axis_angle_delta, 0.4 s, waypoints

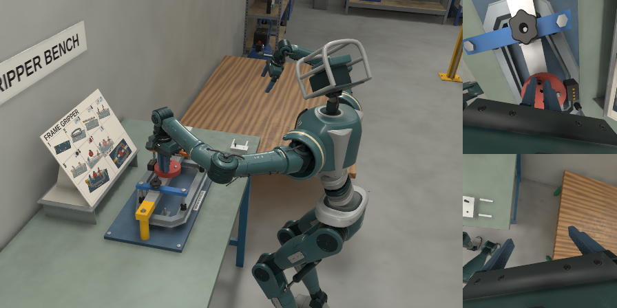R 477 -340 255, 40 -4 -92, 61 -73 30, 110. L 480 445 167, -1 1 -100, 99 -11 -1, 16. Base. Camera -434 1545 1086, 43 -74 -51, -85 -52 5

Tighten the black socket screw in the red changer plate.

right position: 0.0 0.0 0.0
left position: 0.0 0.0 0.0; rotation: 0.01 -0.01 1.00 50.7
base: 0.0 0.0 0.0
